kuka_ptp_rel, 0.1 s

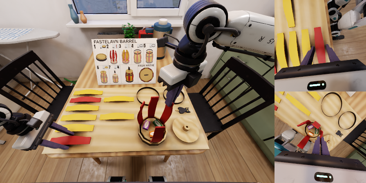R joints 97 37 -82 116 -79 98 49, 376 -124 218, 0 0 -100, 52 -86 0, 5. L joints 65 92 -92 124 -86 57 -63, 294 323 28, 0 -34 -94, -100 -2 1, 51. Torso joints 320. Base. Head 0 49. Camera 148 0 537, 66 0 -75, 0 -100 0

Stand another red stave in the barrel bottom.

R: PTP_REL {A1 -0.79, A2 0.12, A3 -0.52, A4 0.27, A5 -1.00, A6 -0.62, A7 -0.03}
R: GRIP(0.0)
